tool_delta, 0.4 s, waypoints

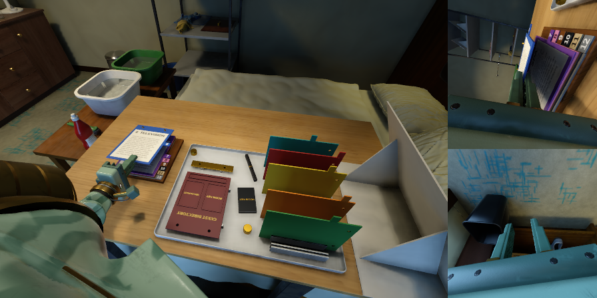R 313 904 -397, 38 91 -18, 4 18 98, 30. L -288 494 430, 20 12 97, -3 99 -12, 2. Base. Head 39 46. Camera 1360, 0 72 70, 100 0 0

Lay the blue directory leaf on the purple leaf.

L500513501500500500498 E499500
